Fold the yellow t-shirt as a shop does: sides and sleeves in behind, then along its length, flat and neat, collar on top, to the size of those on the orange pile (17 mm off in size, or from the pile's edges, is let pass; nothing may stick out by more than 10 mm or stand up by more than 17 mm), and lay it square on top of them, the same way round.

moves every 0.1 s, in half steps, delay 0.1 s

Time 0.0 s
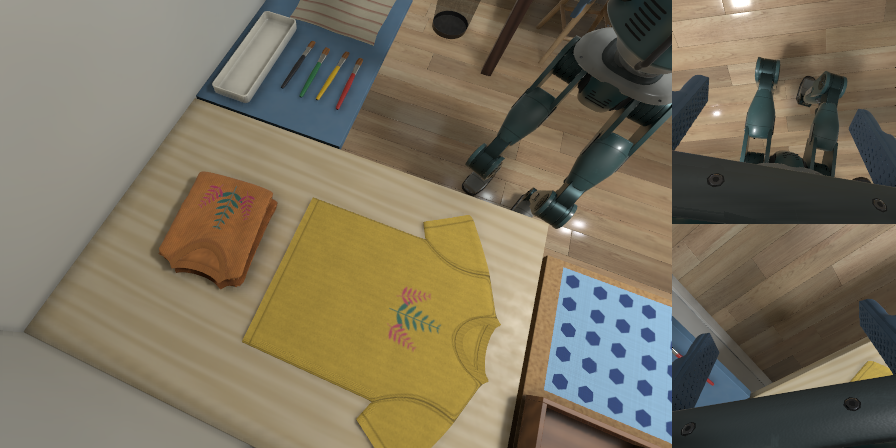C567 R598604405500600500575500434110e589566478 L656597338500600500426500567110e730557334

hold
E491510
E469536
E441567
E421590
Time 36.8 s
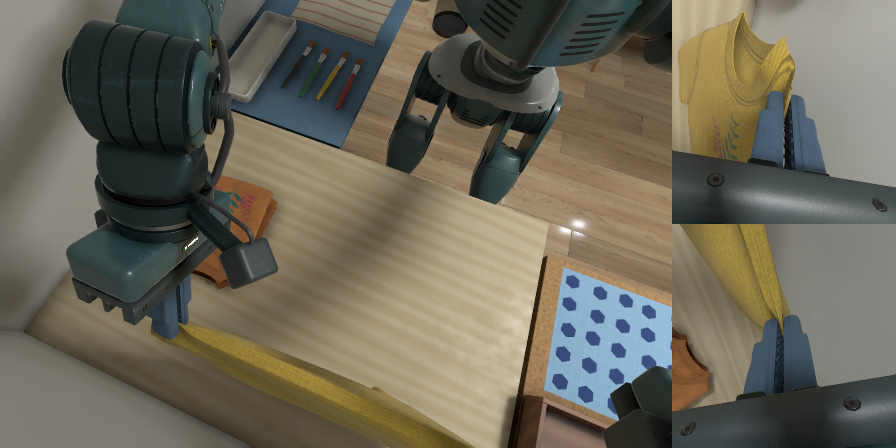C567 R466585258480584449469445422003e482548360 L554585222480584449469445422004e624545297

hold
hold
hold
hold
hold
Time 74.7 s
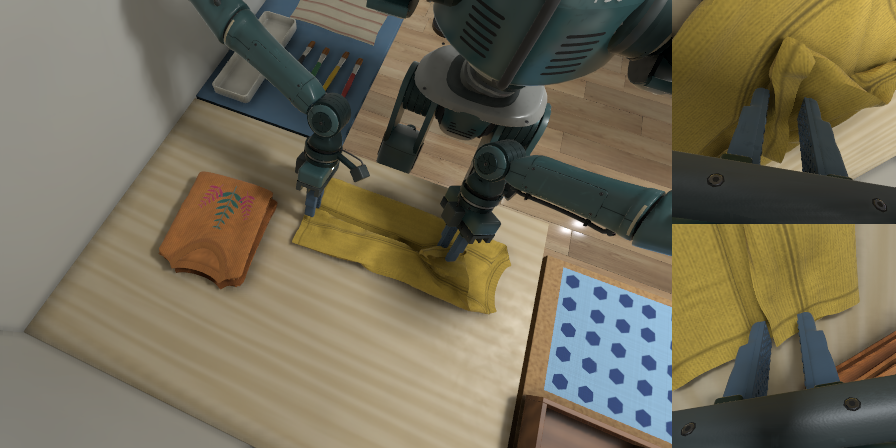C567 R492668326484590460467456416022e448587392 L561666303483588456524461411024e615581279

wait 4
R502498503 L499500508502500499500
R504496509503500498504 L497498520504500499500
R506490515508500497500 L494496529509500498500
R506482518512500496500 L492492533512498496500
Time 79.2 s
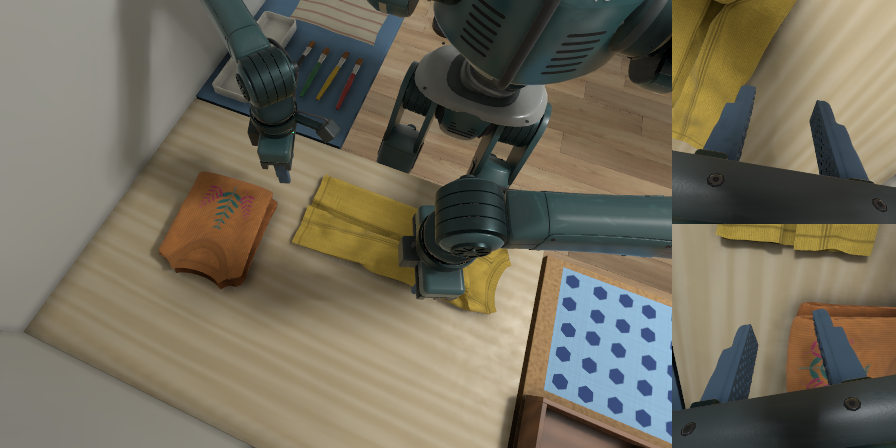C567 R481640335500600500496500400044e448576402 L536630284500600500497500400044e611568281

L533512525500494500500
L541518532500492500500
L545522534500490500500e540494493
L545526534500490500497
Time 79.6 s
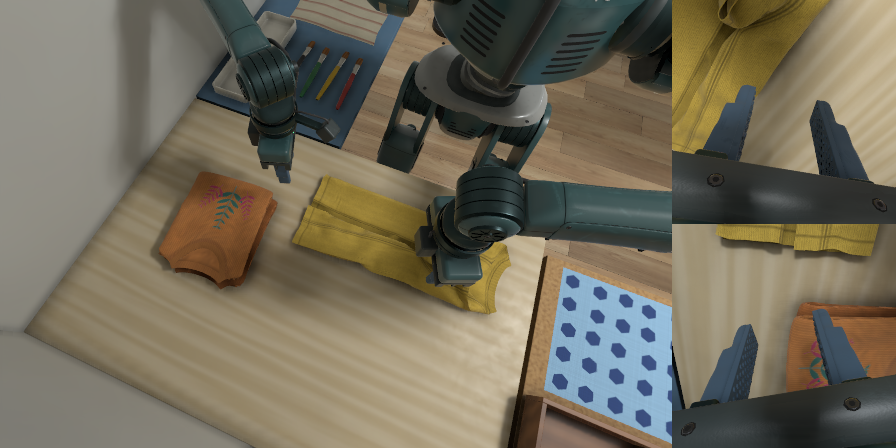C567 R481640335500600500496500400044e448576402 L543633289500600500502500400044e616568280

L544526532500492500500
L542528531500492500500
L540530530500490500500
L537532527500490500500
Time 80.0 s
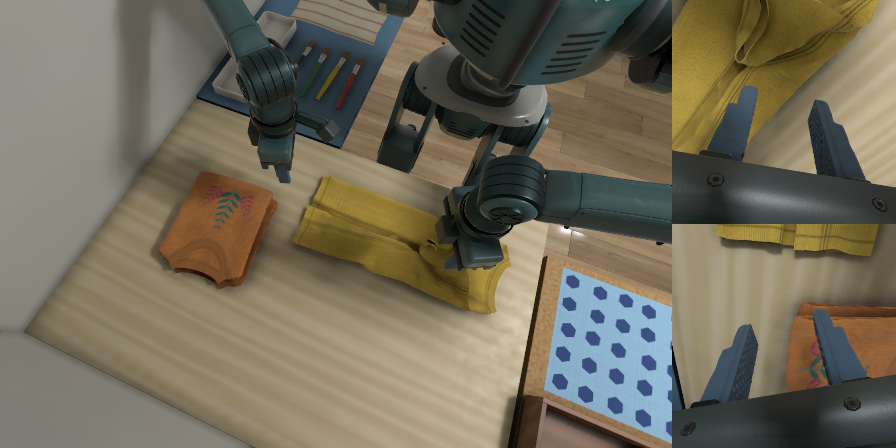C567 R481640335500600500496500400044e448576402 L552638295500600500508500400041e623568279

L537534527500492500500
L536536526500494500500
L533540525500494500500
L529542523
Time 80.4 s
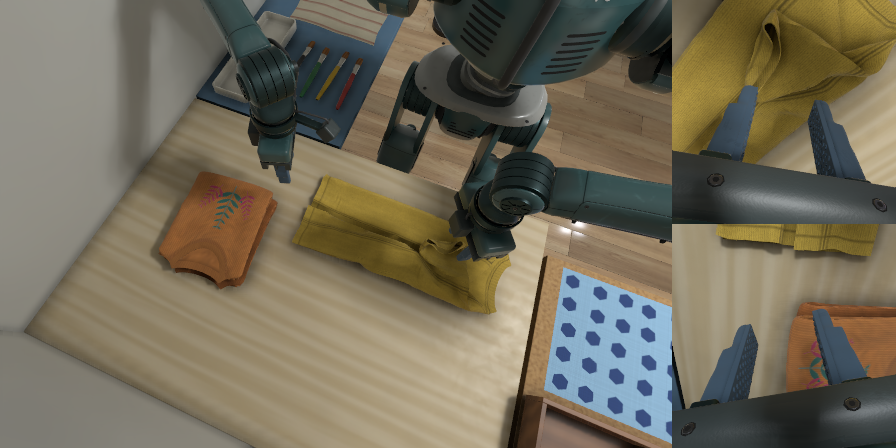C567 R481640335500600500496500400044e448576402 L560646302499600499515499401041e628571278

L527540520502496499500
L522534516
L517526513500498500500
L510518507
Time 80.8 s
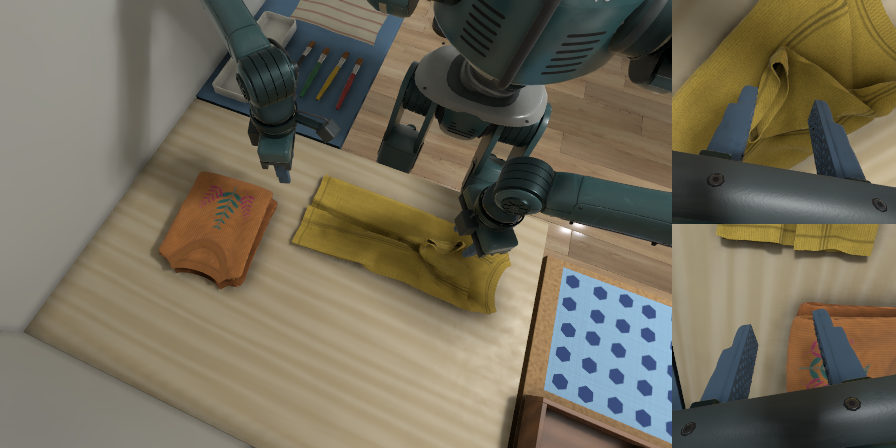C567 R481640335500600500496500400044e448576402 L565654305500600500517500402041e631575277

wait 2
L500500500
hold
L500500500500500500497
L501504502500500500497
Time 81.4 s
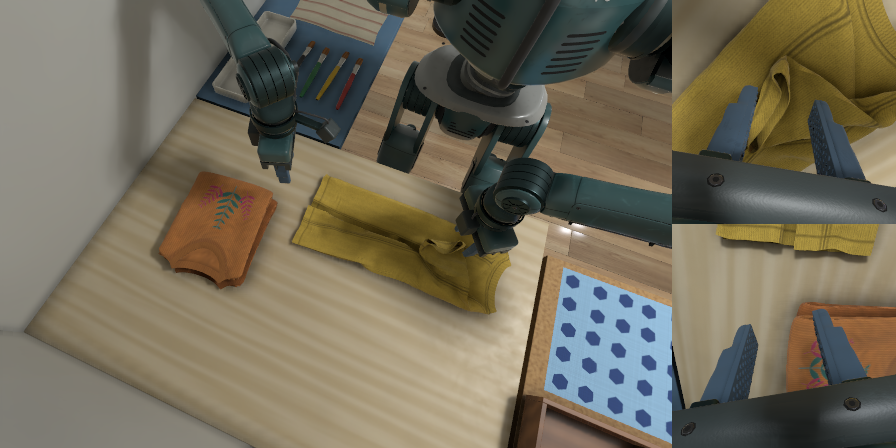C567 R481640335500600500496500400044e448576402 L567656306499600500518500402041e632577277

L501510504500500500496
L500514507
L500518507
L500520507500500497500
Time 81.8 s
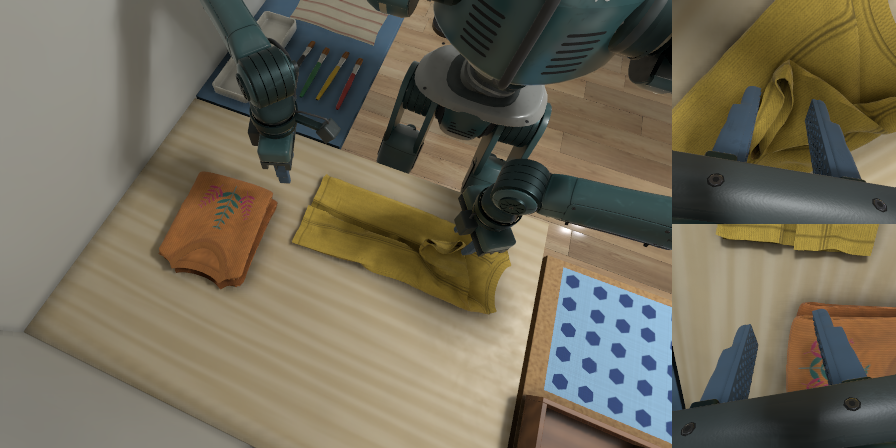C567 R481640335500600500496500400044e448576402 L567658307499600500518500402036e631578277

L501522504
L501520502
L500520500500500500497
L500522500
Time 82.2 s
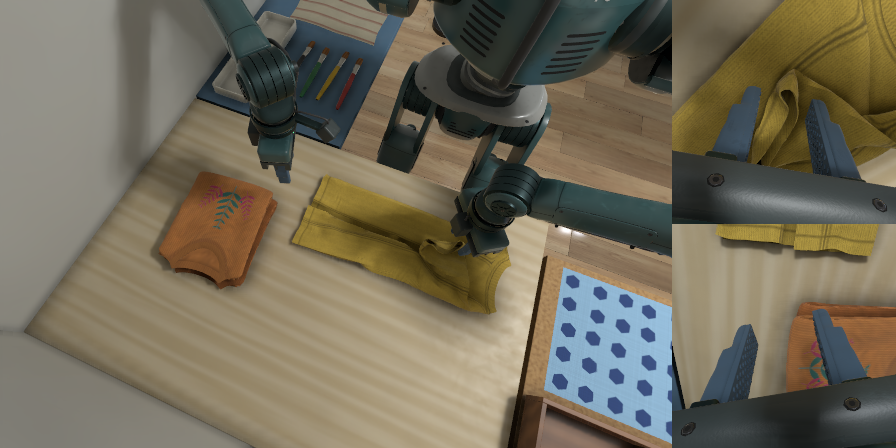C567 R481640335500600500496500400044e448576402 L567663308501600500518500402036e630581277

L500522500
L500518500
L500514500
L500512500e497500500
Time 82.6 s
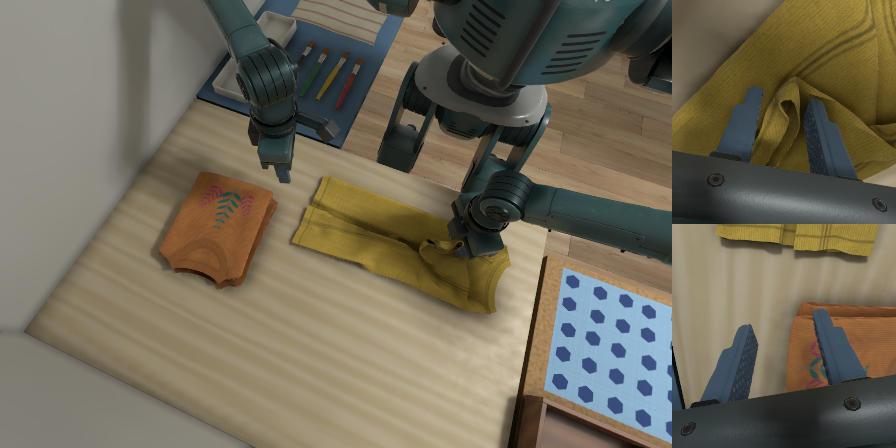C567 R481640335500600500496500400044e448576402 L567667308501600500518500402033e629583277

L500508500
L500504500
hold
hold
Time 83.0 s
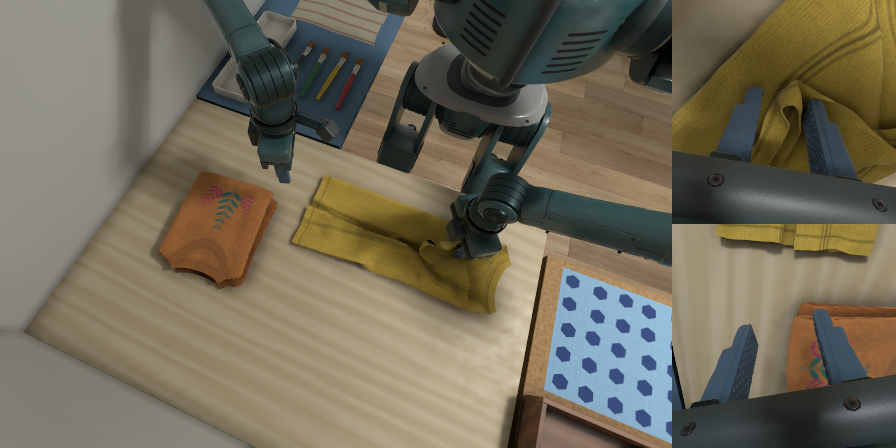C567 R481640335500600500496500400044e448576402 L567669308501600500518500402033e628584277

hold
hold
hold
L500500500500500500466
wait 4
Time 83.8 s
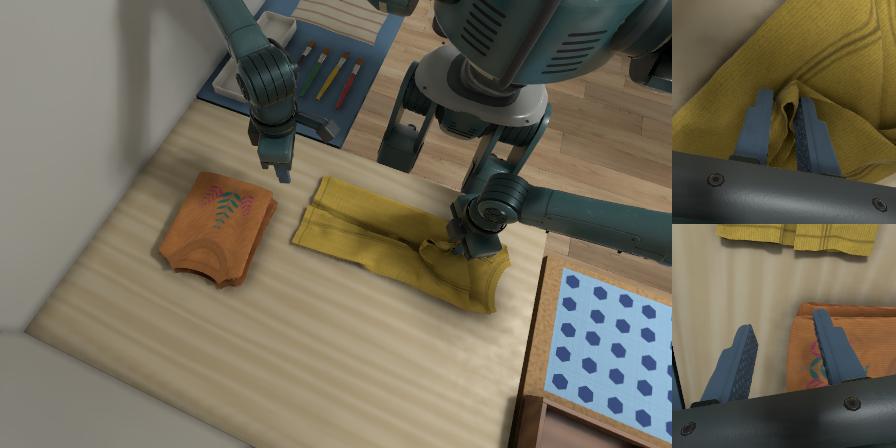C567 R481640335500600500496500400044e448576402 L567669308501600500518500402014e628584277

hold
hold
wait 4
L500494500498500501500
L500486500497502502500
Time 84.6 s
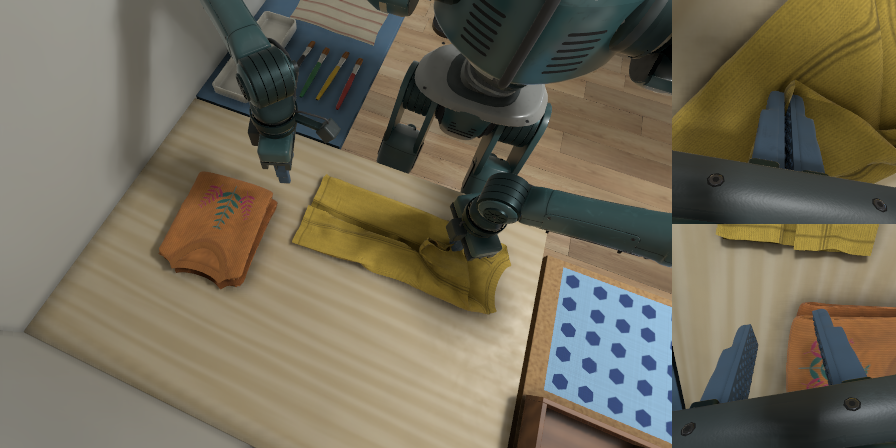C567 R481640335500600500496500400044e448576402 L567669308501600500518500402002e628584277

L500476497494504502500
L500472497492506503500
L502470499492506503500
L502470499492506503500
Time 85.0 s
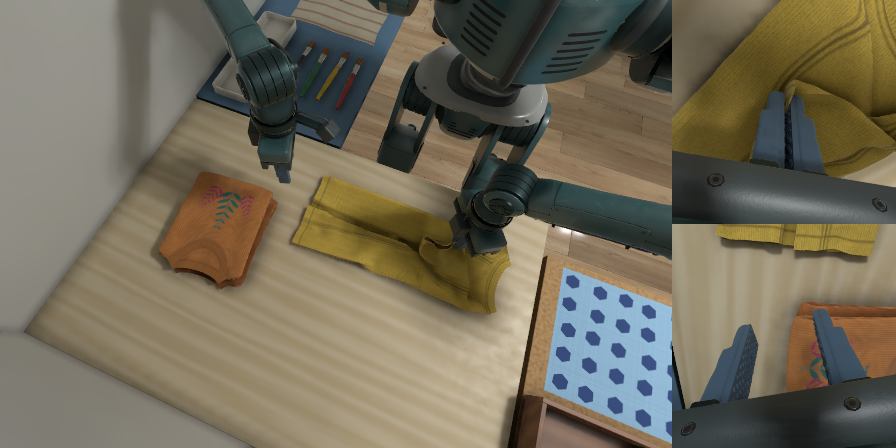C567 R481640335500600500496500400044e448576402 L567664308499600496515496401002e629581277

L502468499492506503500
L502468499492506503500
L502468499491506502500
L500470497491508502500
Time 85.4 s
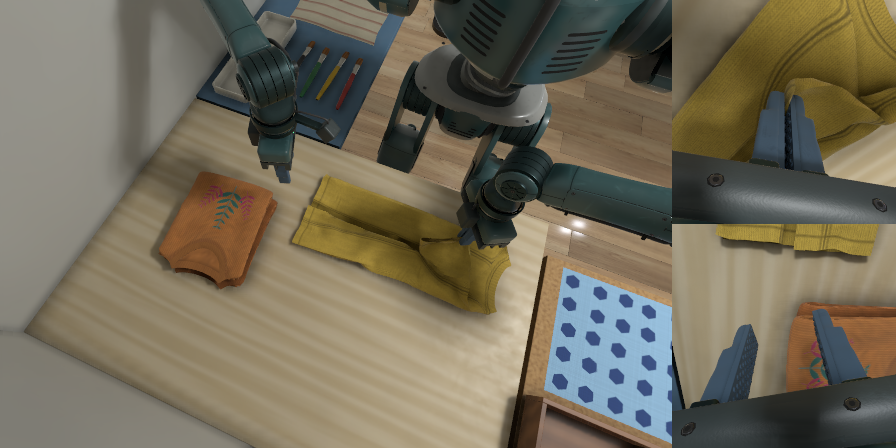C567 R481640335500600500496500400044e448576402 L567657308496599491511491401002e630576277

L503470498491510502500
L503470498491508502500
L503468498491508502500
L504470495491510502500e505470504
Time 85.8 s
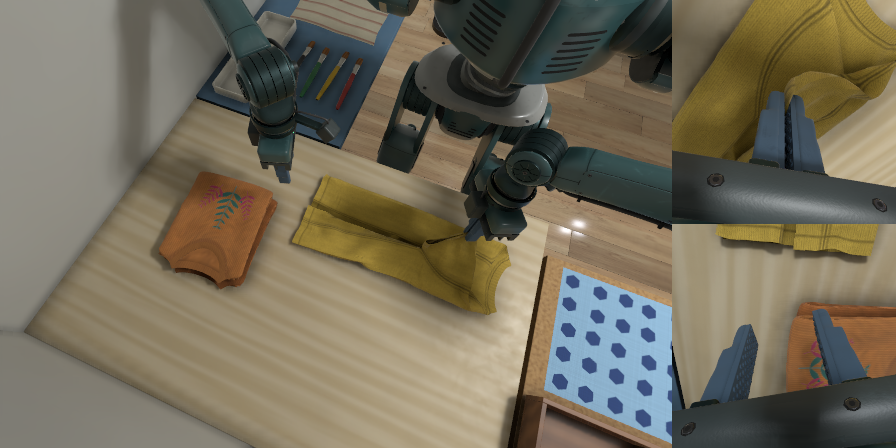C567 R481640335500600500496500400044e448576402 L568651307494599484505485401002e631572278

L504474495491508502500
L503478498493506500500
L502482499496506501500
L502488499497504502500
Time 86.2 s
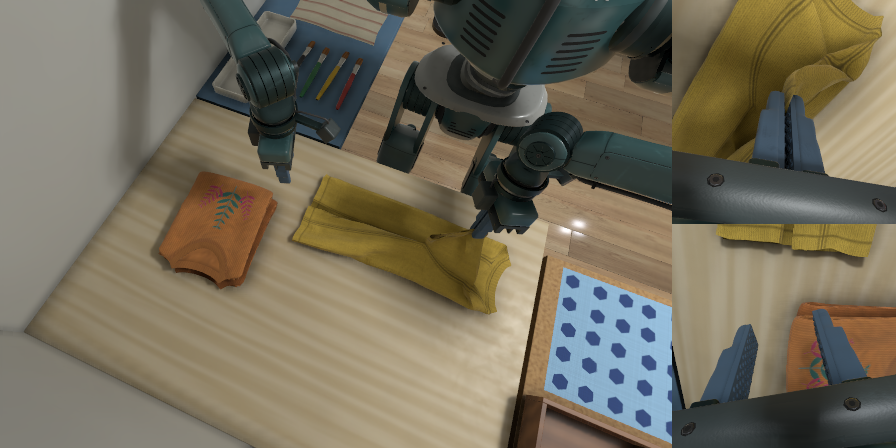C567 R481640335500600500496500400044e448576402 L569645307492597479500479402002e632567278

hold
hold
hold
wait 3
L500504503
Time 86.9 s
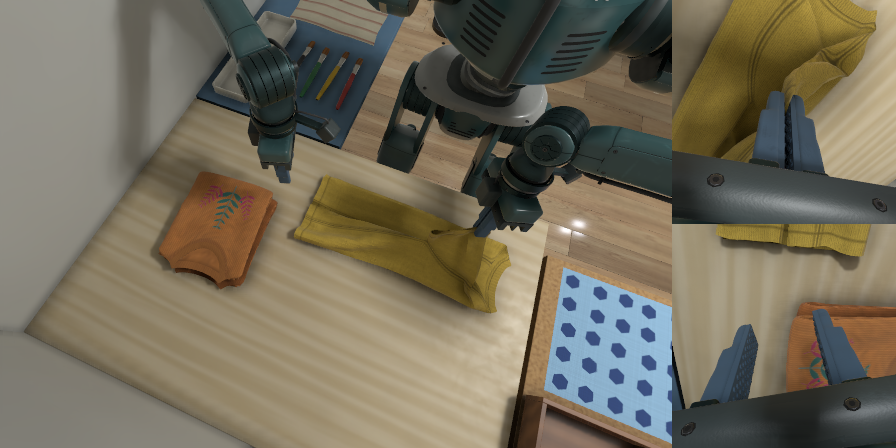C567 R481640335500600500496500400044e448576402 L569644306490597478498477403002e633566279

L501508504496498501500
L502512509494496502500
L502516513495494504500
L502518513494492505500
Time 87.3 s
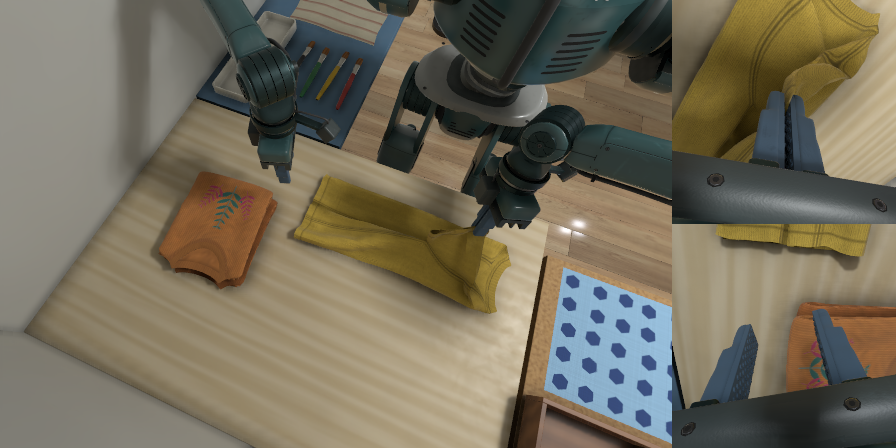C567 R481640335500600500496500400044e448576402 L569646308490596475501475403002e631567278

L502518513494492505500
L503518510494494505500
L502520509494494505500
L502520509494494505500
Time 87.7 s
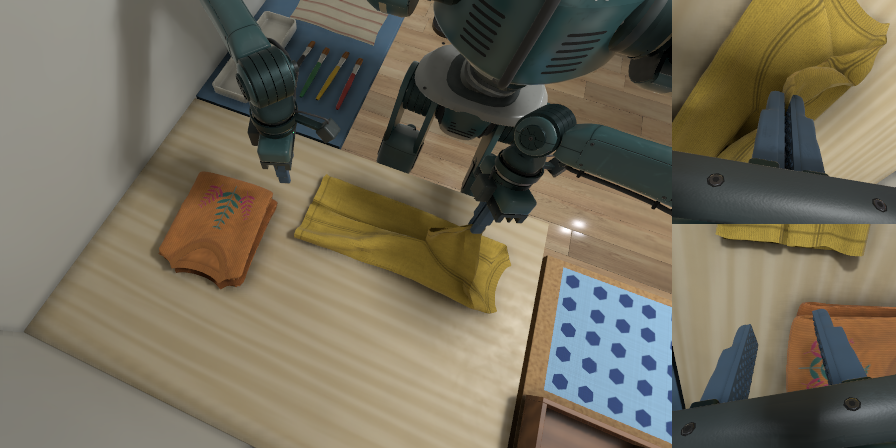C567 R481640335500600500496500400044e448576402 L570650310488595470507471405002e627570278

L502520509495494504500
L500520510495494504500
L499520508495494504500e477518502
L500522507494494505500e477518502
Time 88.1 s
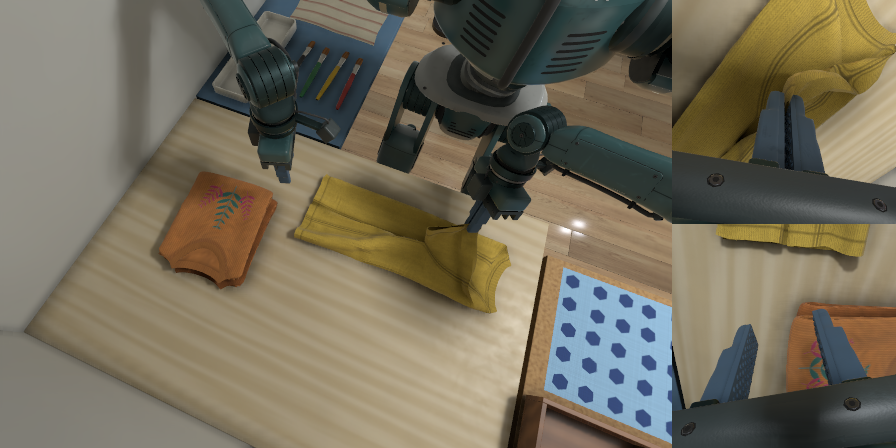C567 R481640335500600500496500400044e448576402 L570654312487593466512468406002e623575278

L500522507494494505500
L502522506495494504500
L500520503496494505500
L500522503496496505500
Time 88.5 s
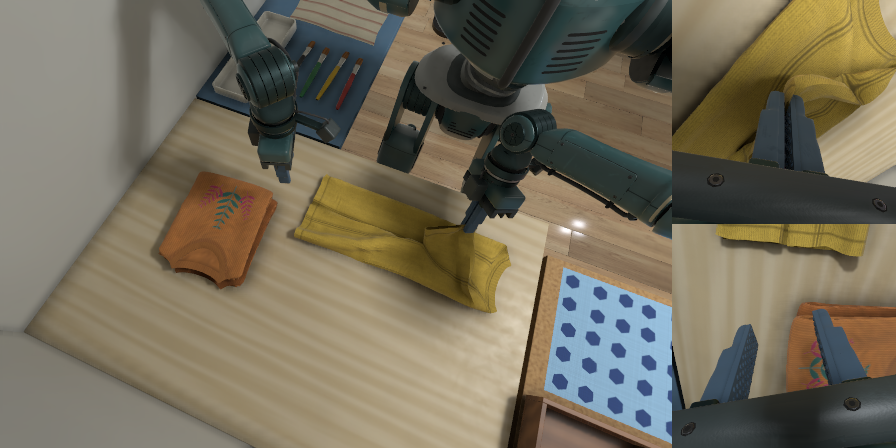C567 R481640335500600500496500400044e448576402 L570659314485591462517465408002e619579278

L500522503495496504500
L500522503495496504500
L498522501495496504500
L500520500495496504500
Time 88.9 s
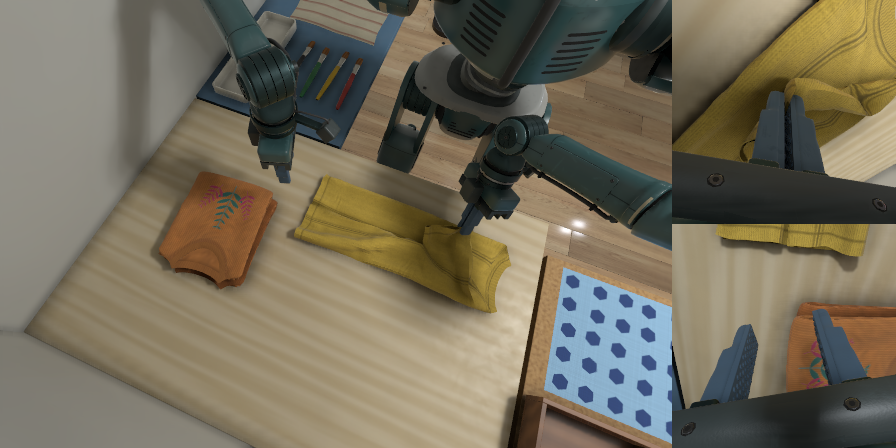C567 R481640335500600500496500400044e448576402 L570663314484590459521463410002e617584279

L500516500497496502500
L500512500
L500508500500498503500
L500504500
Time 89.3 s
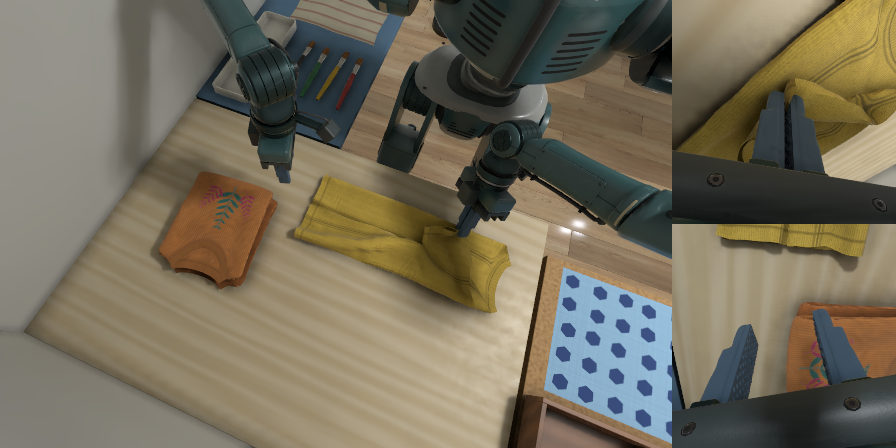C567 R481640335500600500496500400044e448576402 L569667314483589457524461411002e615588279

hold
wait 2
L500500500499500498518
hold
L500500500500500500500
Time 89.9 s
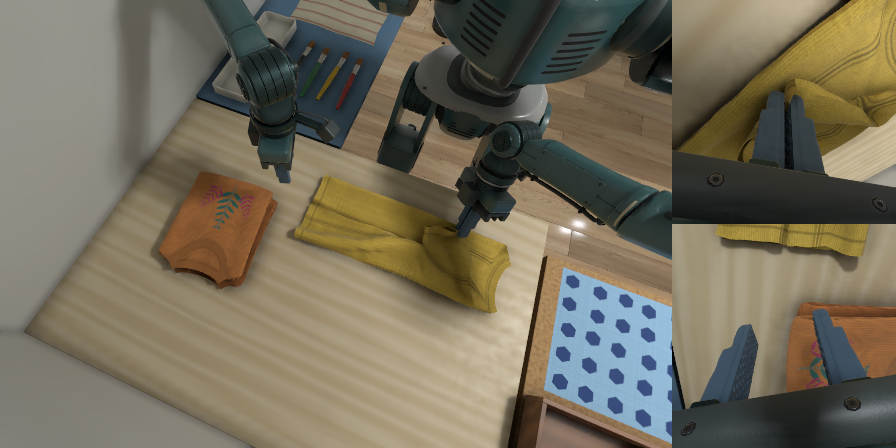C567 R481640335500600500496500400044e448576402 L570667314483588457524461411005e615589280

hold
hold
hold
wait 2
L499494508504500499500
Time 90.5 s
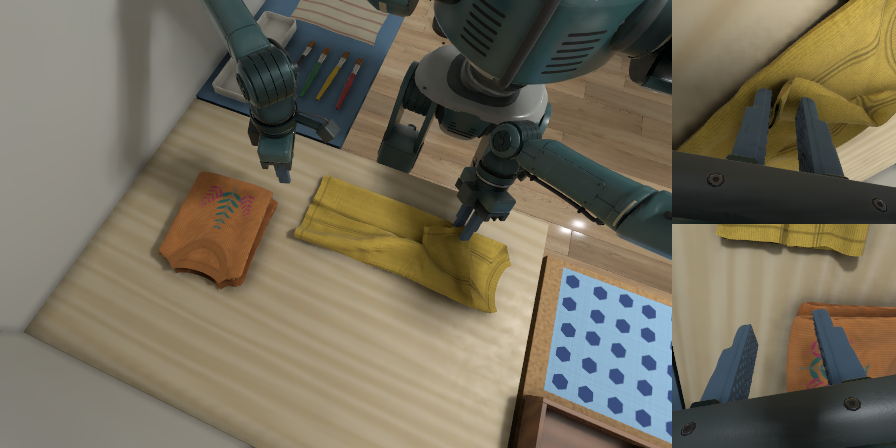C567 R481640335500600500496500400044e448576402 L570667314483588457524461411020e615589280

L498486514509500496504
L498476514515502494500e508474497
L497468510518504491503e517460493
Re500496503 L496462505522506489500
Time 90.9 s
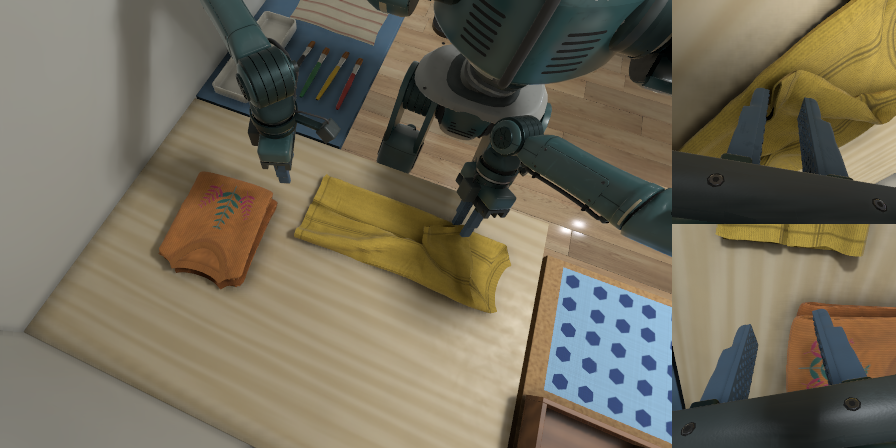C567 R481640335500600500496500400044e448576402 L569664316485591462523466409024e616586279

L496460501523506488503
L492462496520506490500
L491466494517508493500
L487468489512508493500
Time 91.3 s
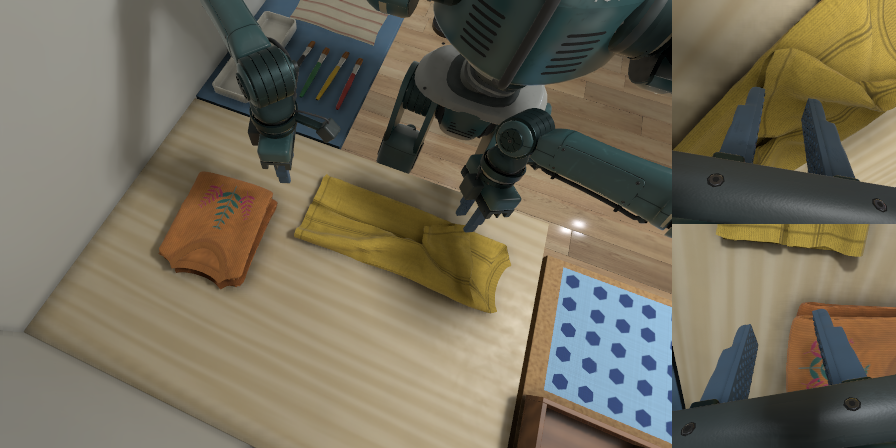C567 R481640335500600500496500400044e448575402 L568656317491597477516479404030e622577278

L487468485509506496503
L483468480508506497500
L482470479508506497500
L478472477505506496500
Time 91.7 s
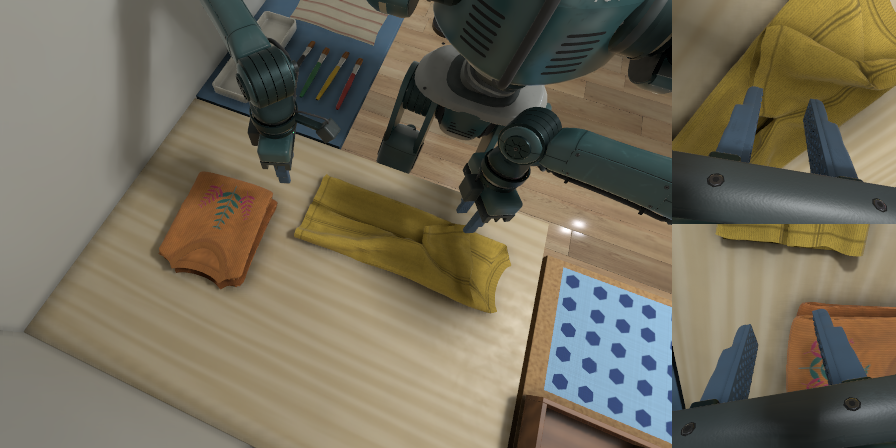C567 R481640335500600500496500400044e448575402 L565649314494599486510486402033e625572278

L475474473505506496503
L474476472508504497500
L476476471508504497500
L476478471508506497500
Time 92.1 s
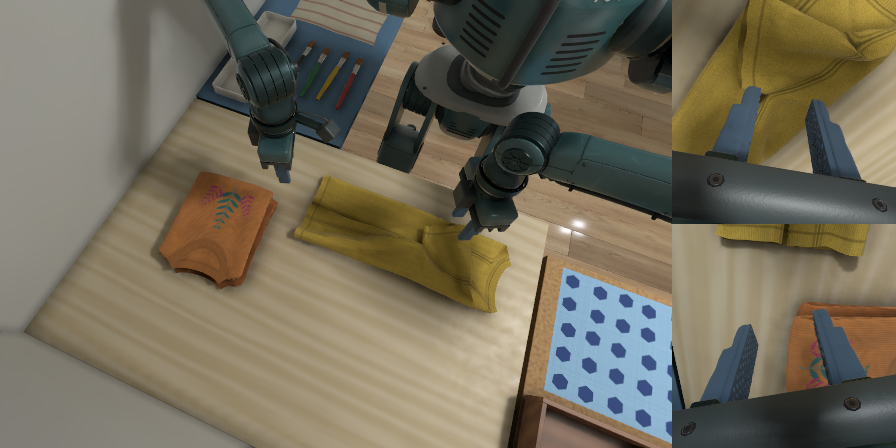C567 R481640335500600500496500400044e448575402 L561644309496599489506490401036e626570278

L474478472505506496503
L474480472505506496500
L474482472506506498500
L474486472504506499500e487492502
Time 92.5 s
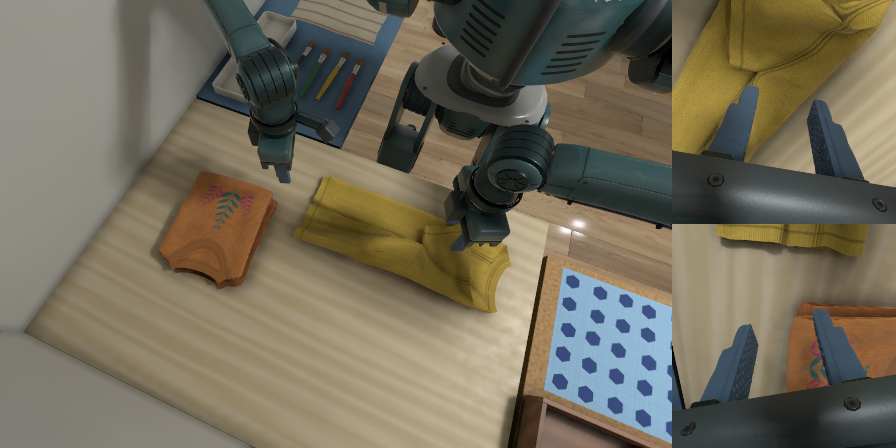C567 R481640335500600500496500400044e448575402 L555638302498600495502495400039e625568278

L474486472502506499500
L474484472502506499500
L474486472
L473486470500504500500
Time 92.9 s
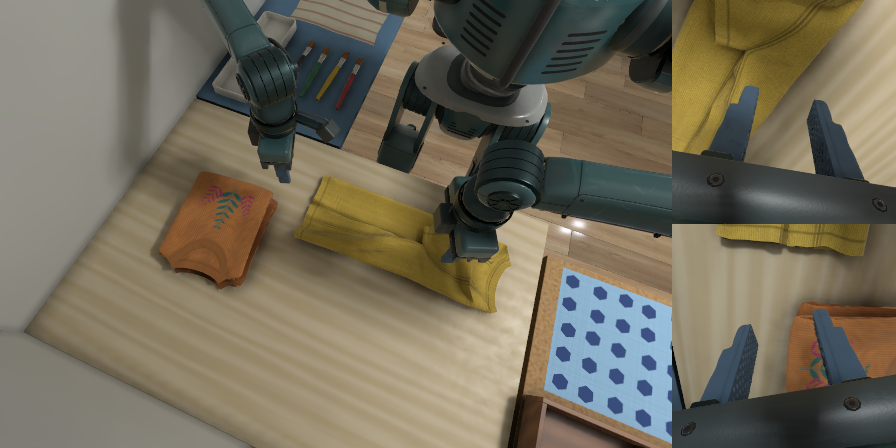C567 R481640335500600500496500400044e448575402 L550635296499600498497498400039e622567279

L472488471500506500500
L472488471502506499500
L472490471502506499500
L470490470500506500500
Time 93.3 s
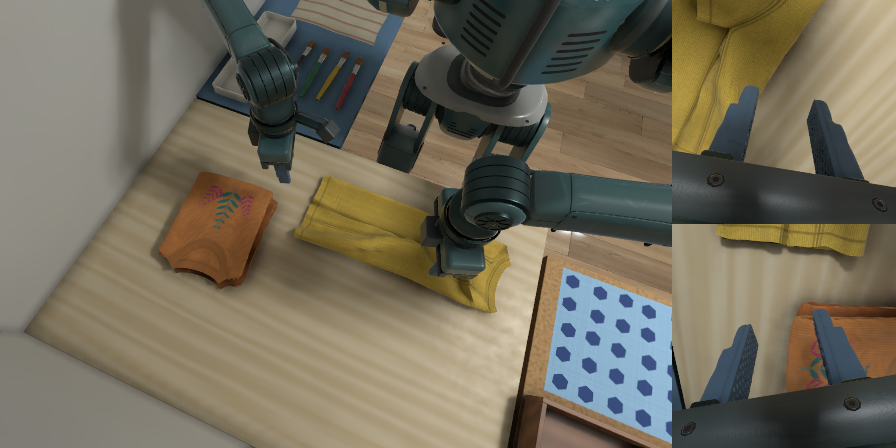C567 R481640335500600500496500400044e448575402 L544632290500600499493499400039e617567280

L470492470500504500500
L474494472500504500500
L478496477500504500500
L483496483
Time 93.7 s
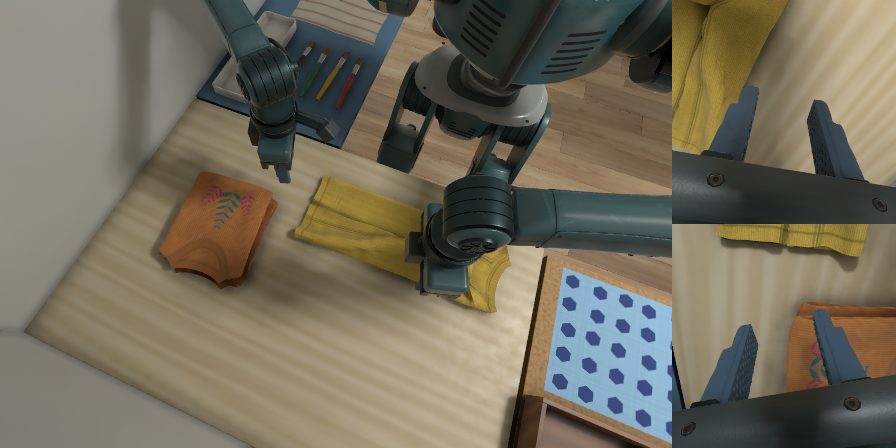C567 R481640335500600500496500400044e448575402 L538631284500600499490499401039e612568281

L489498488500502500500
hold
L499500498
hold
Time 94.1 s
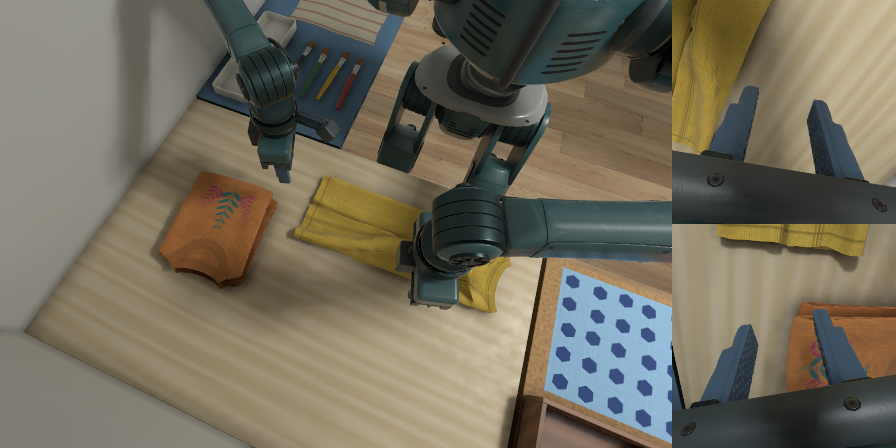C567 R481640335500600500496500400044e448575402 L535630281500600500488500401039e610568281

hold
R504502495500502500500 L510502510
R509504488500506500497 L521506522
R514508482500510500500 L534510532500498500500
R517512480500514500500 L544516540503496500497
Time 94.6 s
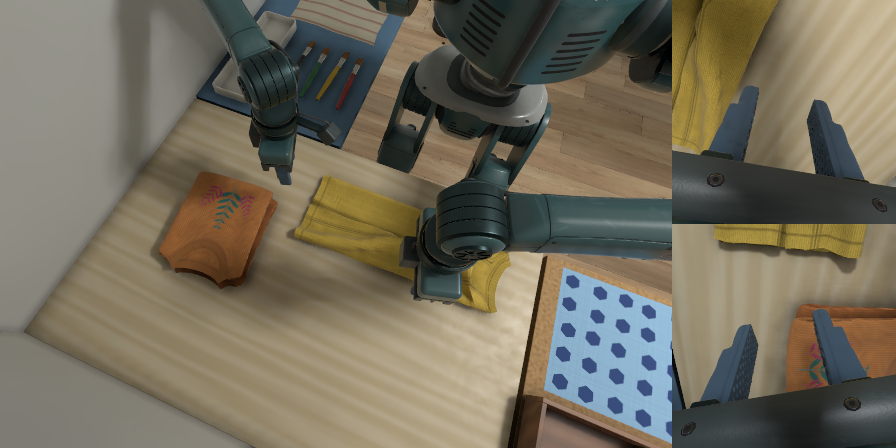C567 R482640334500600500495500400044e448575400 L536630283500600499488499401039e612568281

R519516479500514500500 L546520543
R517518480500514500496 L546522543500498500497
R515518479500514500500 L544524542500498500500
R514518482500514500497 L542524541502496499500
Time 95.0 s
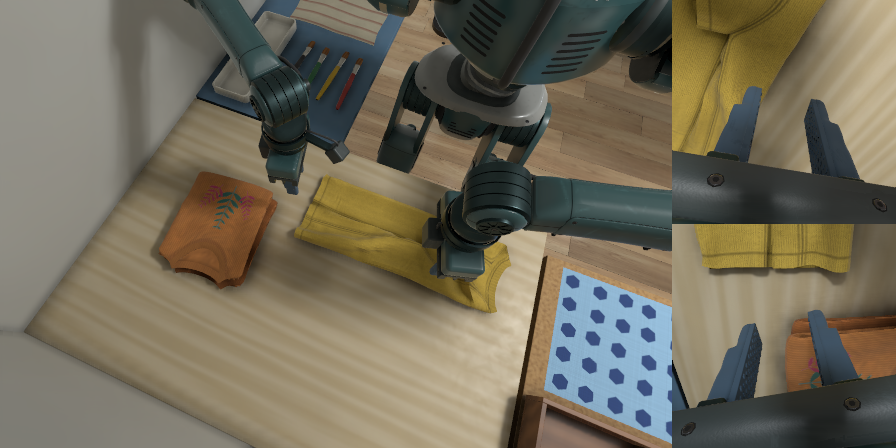C567 R486644329500600500484500401037e448575393 L546635292500600500490500400035e620569279

R515520484500516500500 L541528539
R514522485500516500500 L540528538500498500497e523504498
R512522486500514500500 L540530538500498500500e523504498
R510522490500514500500 L539532536
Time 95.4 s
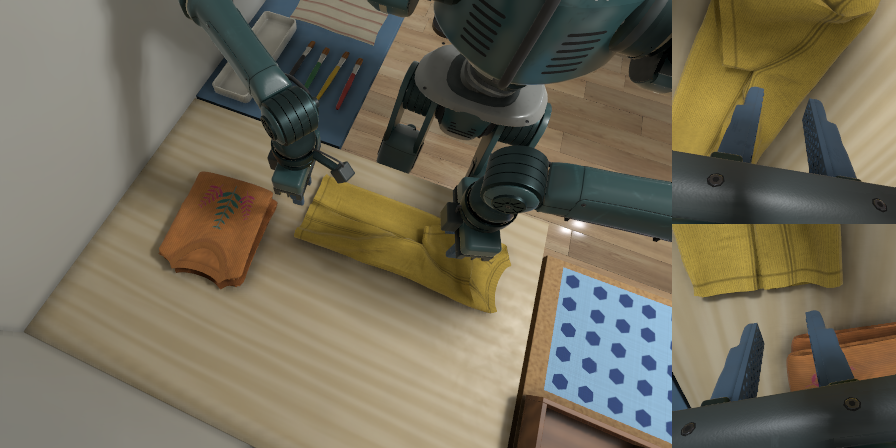C567 R489648325500600500473500404034e448576386 L555640300500600500492500400032e626570278

R508524491499510498500 L538534534502498499500
R507528492499506498497 L536536533502496499500
R507530492500504500497 L536540533500496500500
R508532494500504500500e505504479 L534542530500496500500
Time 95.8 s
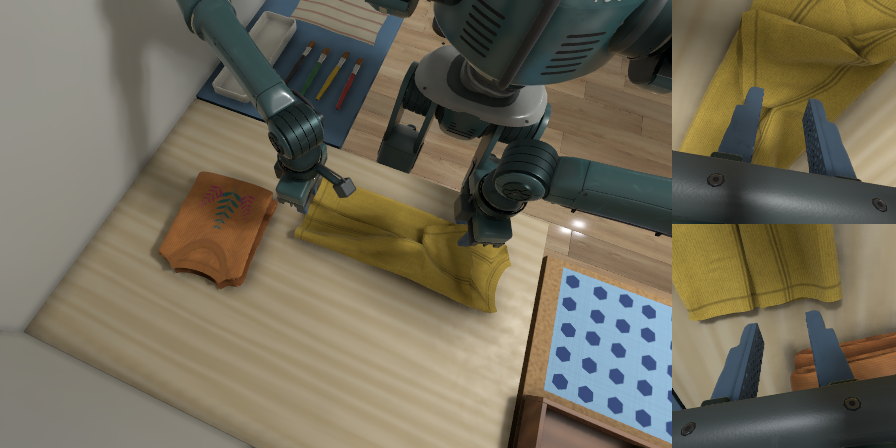C567 R491653323501600500466500406034e449578383 L564648308500600500494500400032e630573278

R506530495 L529540526
R505524496498502501500 L524536522500498500500
R503520500 L517528517
R503512500500502500500 L512518509
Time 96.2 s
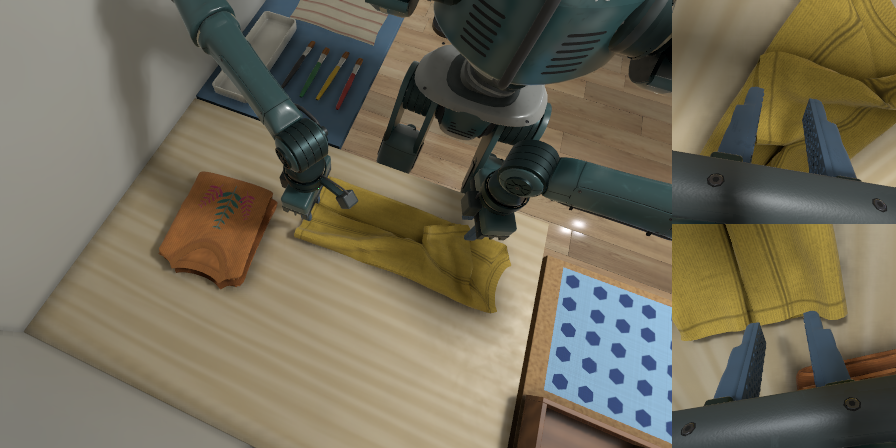C567 R492659322500600500464500407031e450579379 L570656314500600500496500400032e632578277

R500506500 L506510505
hold
hold
hold
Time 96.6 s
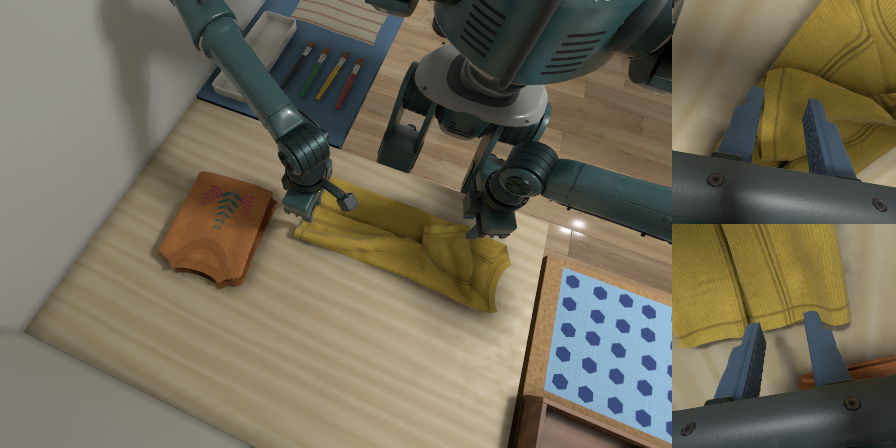C567 R492661322500600500463500407031e450580379 L571659315500600500497500400032e632580277

R500502500 L499502498
R499506498 L500506497
R499512498 L502510499
R502512499 L502512499500502500500
R502512499 L502512499
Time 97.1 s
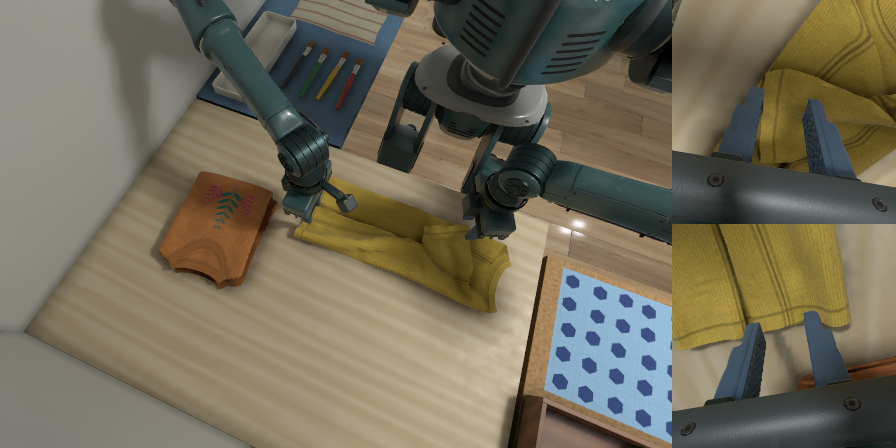C567 R492662322500600500463500407031e450580378 L572660315500600500497500400032e632580277

R499512498 L503512500
R499512498 L501512502499502498500
R500510500 L500512500
R500512500 L500510500500502500500
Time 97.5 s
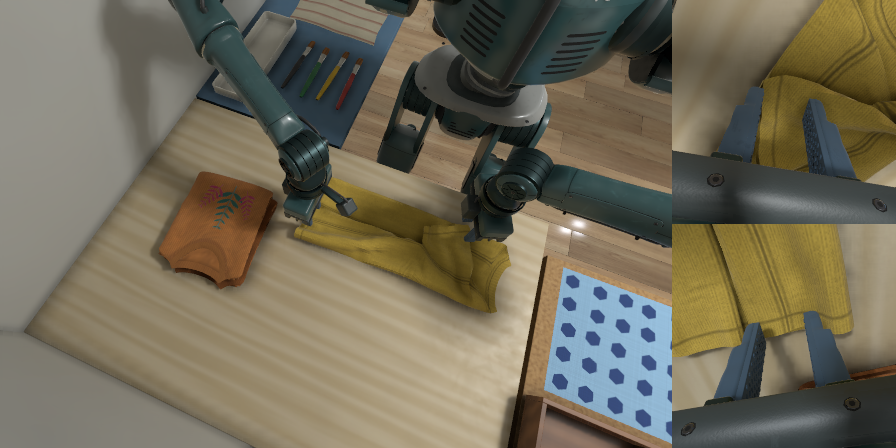C567 R492665322500600500463500407031e450581378 L572662315500600500496500400032e632582277

R500512500 L500510500
R500510500 L500512500500502500500
R500510500 L500512500
R500512500 L500512500
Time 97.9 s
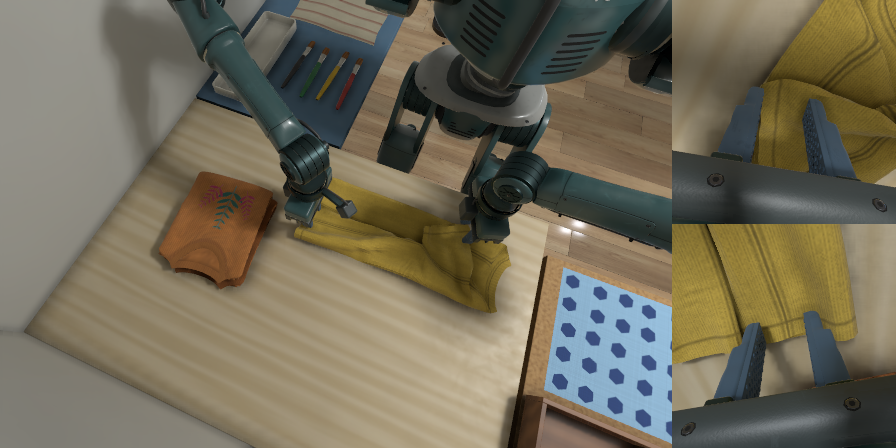C567 R492667322500600500463500407031e450583377 L572665315500600500494500400032e631583277

R500512500 L502512499
R500510500 L502512499
R500510500 L500512500
R500510500 L500510500
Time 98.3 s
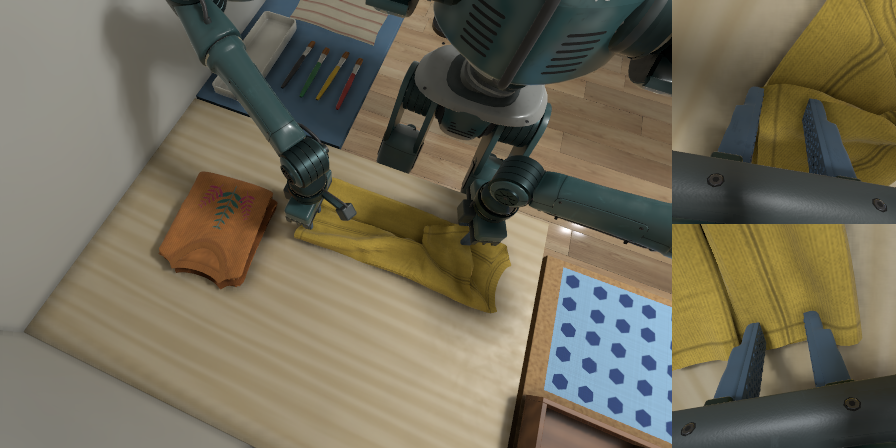C567 R492670322500600500463500407031e451584376 L572667315500600500494500400032e631585277

L500506500
hold
hold
hold
hold
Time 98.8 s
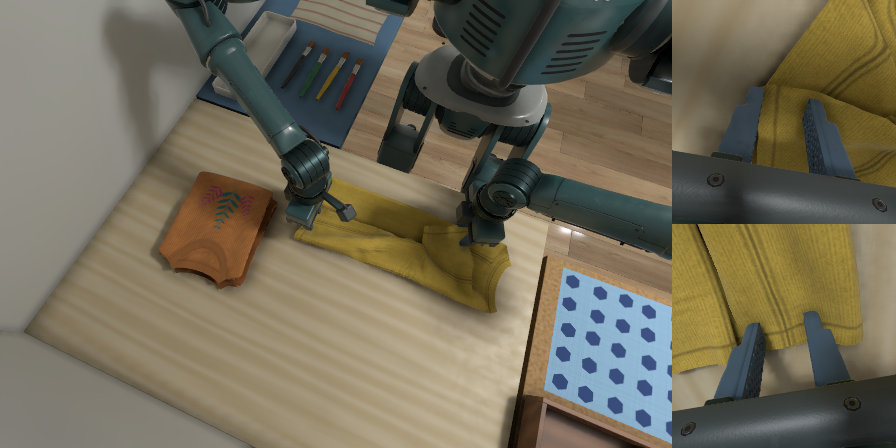C567 R492671322500600500463500407031e451584376 L572669315500600500494500400032e631586278

R500502500500500500494 L500500500500500500493
hold
hold
hold
R501500502500500500494 L500500500500500500495
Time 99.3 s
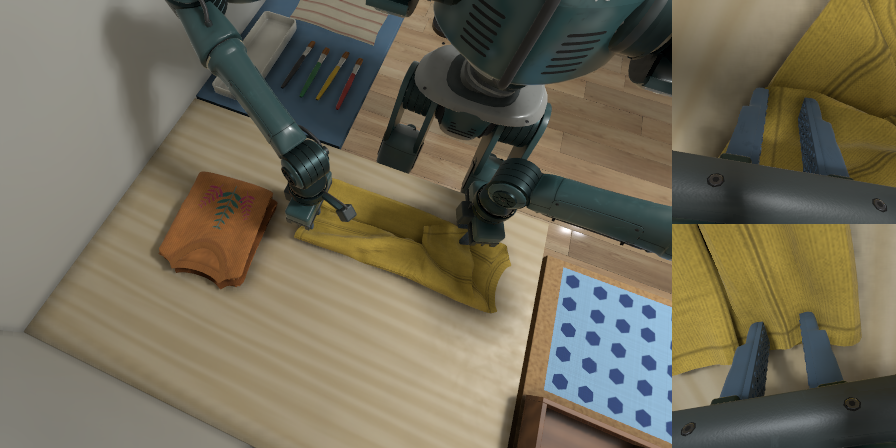C567 R492671322500600500463500407025e451584376 L572669315500600500494500400025e631586278

hold
hold
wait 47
R500502500500500500494 L500500500500500500493
hold
